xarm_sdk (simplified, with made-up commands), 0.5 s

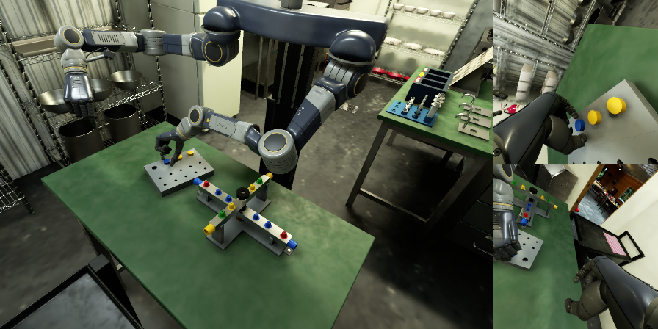R 441 -464 1057, 0 0 -100, 64 77 0, 21, tips 15 22 124, 15 72 125, 7 44 74, -10 40 66, -21 40 59. L 328 -286 892, 43 -7 -90, 17 99 0, 19, tips 15 -23 125, 15 -70 125, 6 -43 74, -10 -40 66, -21 -39 60. Base. Camera 881 301 1527, -69 -33 -64, -48 88 6
right.set_servo_cartesian([441.1, -463.7, 1057.4, -179.9, 0.0, 139.9])
right.set_gripper_position(185)
right.move_thumb(15.3, 21.9, 124.1)
right.move_index(15.0, 71.7, 125.3)
right.move_middle(6.5, 43.7, 74.2)
right.move_ring(-9.9, 40.1, 65.8)
right.move_little(-21.0, 39.6, 59.0)
left.set_servo_cartesian([328.4, -285.8, 892.2, 179.9, 25.7, 170.1])
left.set_gripper_position(164)
left.move_thumb(14.7, -23.3, 124.8)
left.move_index(15.3, -70.3, 125.4)
left.move_middle(6.2, -43.4, 74.0)
left.move_ring(-9.8, -40.0, 65.9)
left.move_little(-21.4, -39.0, 59.6)
base.move(0.0, 0.0, 0.0)

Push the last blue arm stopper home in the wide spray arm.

right.move_thumb(16.1, 21.9, 124.1)
right.move_index(14.7, 71.6, 125.2)
right.move_middle(6.5, 43.7, 74.3)
right.move_ring(-10.0, 40.0, 65.4)
right.move_little(-21.5, 39.6, 58.4)
left.set_servo_cartesian([328.4, -285.6, 892.5, 179.9, 25.7, 170.1])
left.set_gripper_position(0)
left.move_thumb(14.5, -35.2, 124.9)
left.move_index(15.1, -61.0, 125.5)
left.move_middle(6.1, -43.3, 73.3)
left.move_ring(-9.9, -40.0, 65.4)
left.move_little(-21.4, -39.3, 59.5)
